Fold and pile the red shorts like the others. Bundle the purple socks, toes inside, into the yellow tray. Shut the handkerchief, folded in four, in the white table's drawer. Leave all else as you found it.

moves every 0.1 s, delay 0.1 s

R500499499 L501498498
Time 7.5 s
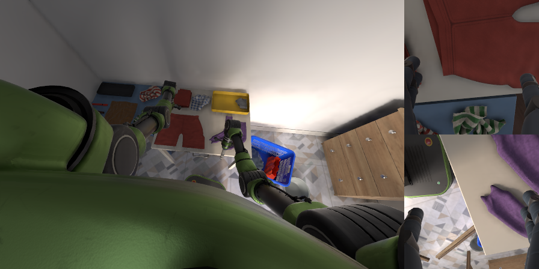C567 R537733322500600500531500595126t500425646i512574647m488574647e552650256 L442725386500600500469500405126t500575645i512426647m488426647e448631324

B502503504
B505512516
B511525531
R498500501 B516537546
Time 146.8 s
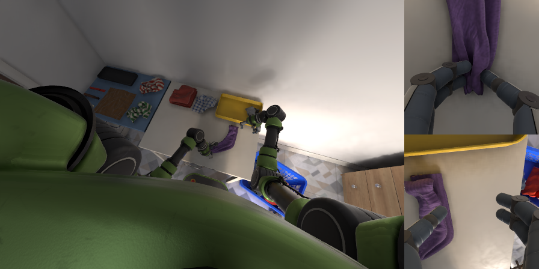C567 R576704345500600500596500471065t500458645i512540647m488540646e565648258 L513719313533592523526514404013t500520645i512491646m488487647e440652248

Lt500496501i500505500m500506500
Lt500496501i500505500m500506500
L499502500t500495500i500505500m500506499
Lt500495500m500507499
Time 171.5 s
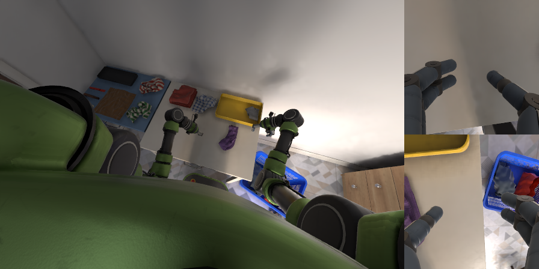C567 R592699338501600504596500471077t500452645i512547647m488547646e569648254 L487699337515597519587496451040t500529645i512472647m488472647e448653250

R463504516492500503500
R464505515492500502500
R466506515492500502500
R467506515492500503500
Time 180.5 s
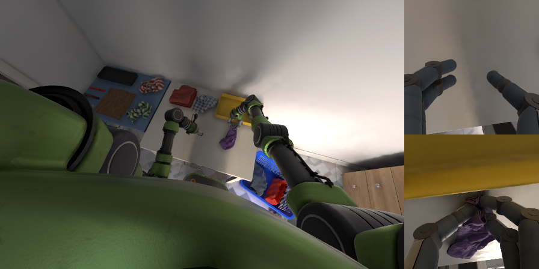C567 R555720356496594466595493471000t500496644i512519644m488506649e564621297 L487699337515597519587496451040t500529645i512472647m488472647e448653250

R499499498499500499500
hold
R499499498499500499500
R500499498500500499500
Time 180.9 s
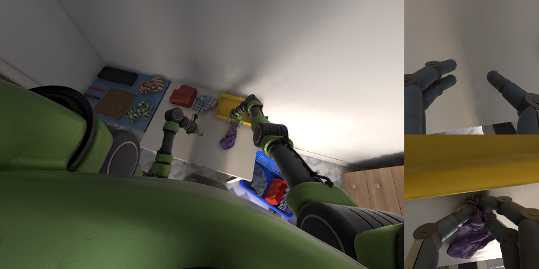C567 R555720356497594465595492471000t500496644i512520644m488506649e564620298 L487699337515597519587496451040t500529645i512472647m488472647e448653250

R500499498500500498500t500514493i500499499m500481491
Rt500513494m500482492
R500499498500500498500i500501500
R500499498500500498500
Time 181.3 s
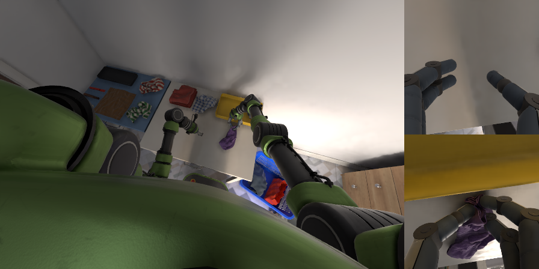C567 R555720356499594465595490471000t500496644i512519644m488506649e564621297 L487699337515597519587496451040t500529645i512472647m488472647e448653250

R499499498499500498500
R499499498499500497500
R499499498499500497500
R500499498499500496500
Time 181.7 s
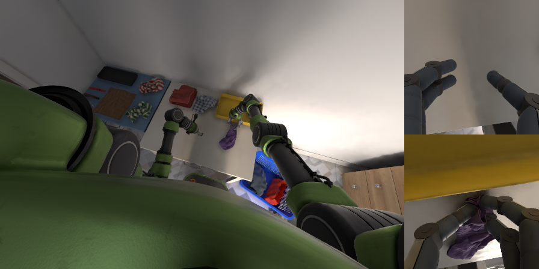C567 R555720356501593464595488471000t500496644i512520644m488507649e563620298 L487699337515597519587496451040t500529645i512472647m488472647e448653250

R500499498499500496500
R500499498499500496500
hold
hold
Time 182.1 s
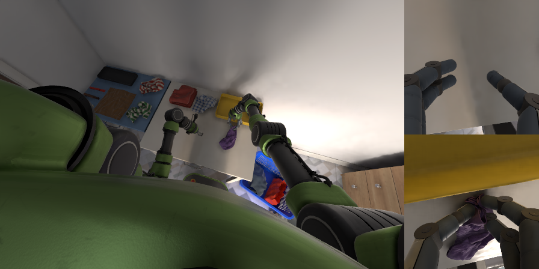C567 R555720356505593463594484471000t500496644i512520644m488507649e562620298 L487699337515597519587496451040t500529645i512472647m488472647e448653250

hold
hold
Rt500513493i500499500m500481491
Rt500514493
Ri500498500
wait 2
R500498498502500501500t500515492i500498499m500480490
R499496497503500502500
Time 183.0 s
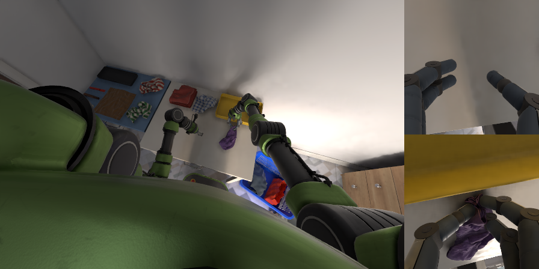C567 R555720356506592462594483471000t500496644i512519644m488507649e562620299 L487699337515597519587496451040t500529645i512472647m488472647e448653250

R499493495506500503500t500513493i500501500m500482491
R499490492508499503500t500513494
R499487489511499504500m500482492
R499485488513499505500t500515492i500498500m500479490
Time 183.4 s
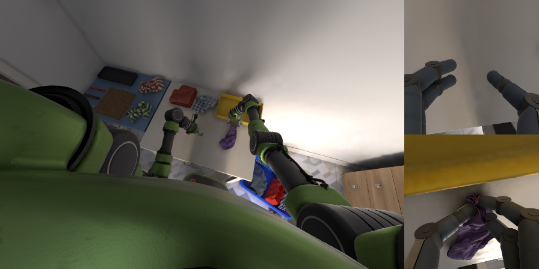C567 R555719356503594467595486471000t500497644i512519644m488507649e561629289 L487699337515597519587496451040t500529645i512472647m488472647e448652250

R498484487515499506500t500518490i500495499m500476489
R498484487515499506500t500521487i500493498m500474486
R498485487516499503500t500523485i500492497m500472485
R497486487516499499500t500526483i500492497m500469483
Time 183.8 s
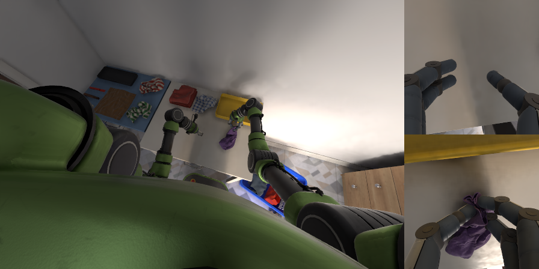C567 R554714353498598482595496471000t500497644i512515643m488507649e561641273 L487699337515597519587496451040t500529645i512472647m488472647e448653250

R497487486517499497500t500527481i500492497m500468482
R496487486517500495500t500522486i500498499m500472485
R496487486517500495500t500517490i500503501m500477488
R496488486517500495500t500512494i500507502m500481491
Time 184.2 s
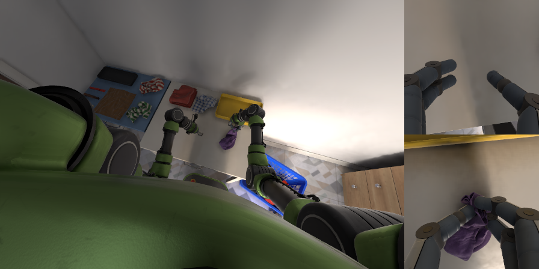C567 R553710349500600500596500471000t500498644i512512642m488508649e559648258 L487699337515597519587496451040t500529645i512472647m488472647e448653250

R496489486517500495500
R496489485517500495500
R496490485517500495500
R496490485518500495500
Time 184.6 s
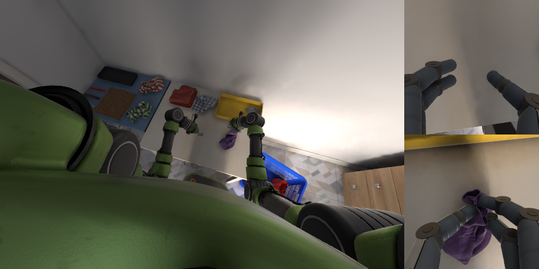C567 R552706346506598518596500471000t500498644i512518644m488508649e557652244 L487699337515597519587496451040t500529645i512472647m488472647e448653250

R496491486518500494500
R496492486518500494500
R497493487516500495500
R497494489514500496500
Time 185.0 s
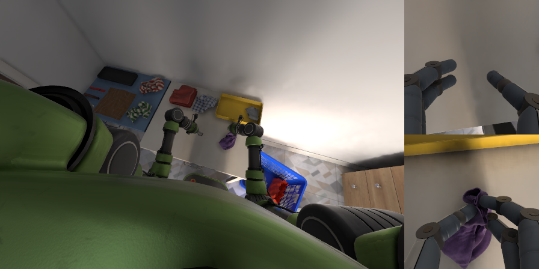C567 R551704342511592537596500471000t500498644i512519644m488508649e555653230 L487699337515597519587496451040t500529645i512472647m488472647e448653251

R498495491511500497500
R498497493508500498500
hold
R499499497503500499500
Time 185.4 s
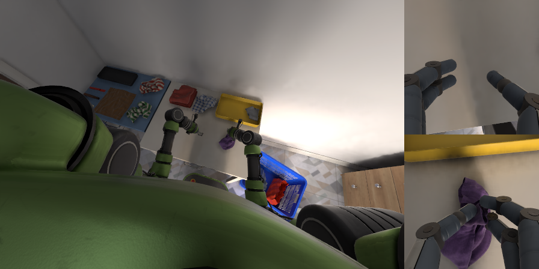C567 R551702339515586549596500471000t500498644i512519644m488508649e555653221 L487699337515597519587496451040t500529645i512472647m488472647e448653251

R500499499
hold
R500499499
hold
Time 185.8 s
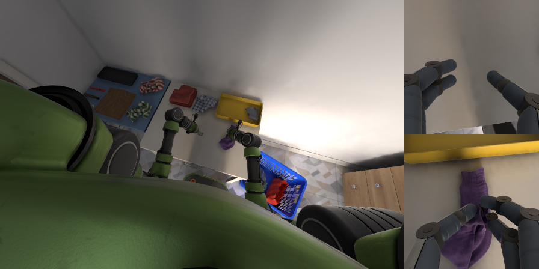C567 R550702339516585551596500471000t500498644i512519644m488508649e555653219 L487699337515597519587496451040t500529645i512472647m488472647e448653251

hold
hold
R500500499
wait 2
R500500497501500500500
R499501495503500499500
R498503492506500498500
R497504489508500497500
R497505487510500497500
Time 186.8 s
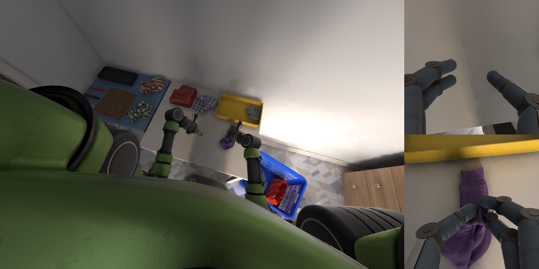C567 R550702338516584552596500471000t500498644i512519644m488508649e555653217 L487699337515597519587496451040t500529645i512472647m488472647e448653251

R496506485511500497500
R496507484512500497500
R496508484513500496500
R495509483513500496500
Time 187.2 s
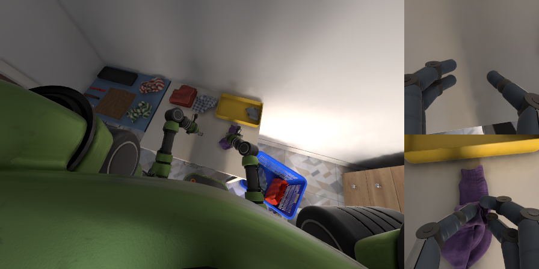C567 R549704334519576562596500471000t500498644i512519644m488508649e555651209 L487699337515597519587496451040t500529645i512472647m488472647e448653251

R495509483513500496500
R495509483512500497500
R495510483511500497500
R495511482511500497500
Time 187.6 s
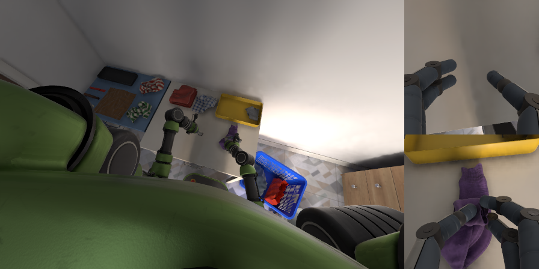C567 R548707330522566572596500471000t500498644i512519644m488508649e556649201 L487699337515597519587496451040t500529645i512472647m488472647e448653251

R495511483511500496500
R494511483510499497500
R495510484509500497500
R496509487507500498500
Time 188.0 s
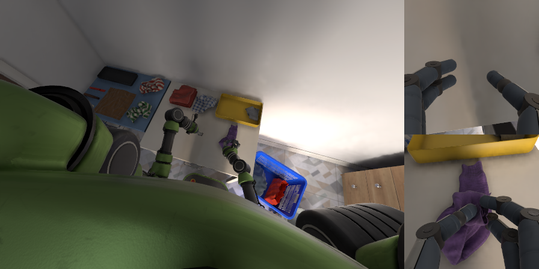C567 R546710325524557579596500471000t500498644i512519644m488508649e558647195 L487699337515597519587496451040t500529645i512472647m488472647e448653251

R498507490506500498500
R499504494
hold
hold
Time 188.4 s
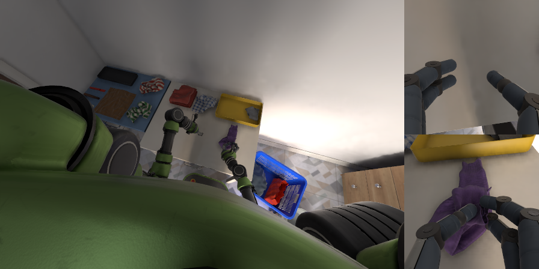C567 R545712321525550583596500471000t500498644i512519644m488509649e560647193 L487699338515597519587496451040t500529645i512472647m488472647e448653251

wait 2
Rt500511494m500480491
Rt500502497i500502501m500490494
R500500499t500485501i500507502m500507497
Rt500473502i500510503m500519498
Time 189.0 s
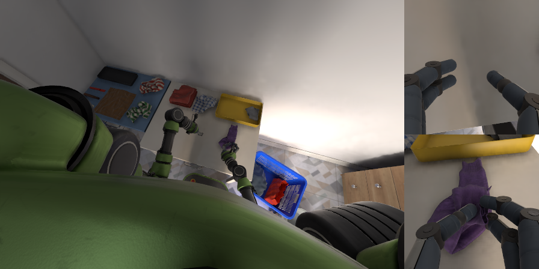C567 R545712321525550583596500471000t500498644i512519644m488508649e560647193 L487699337515597519587496451040t500529645i512472647m488472647e448653251

Rt500472502i500508502m500522498
Rt500482501m500516500
Rt500493500
Rt500499500m500502500
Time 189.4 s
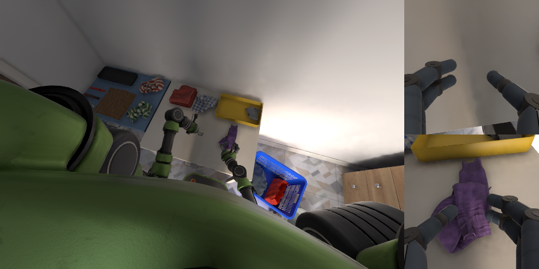C567 R545713321525550583596500471040t500471645i512528647m488527647e560647193 L487699338515597519587496451040t500529645i512472647m488472647e448653251

hold
R499499499
hold
R499499498
hold
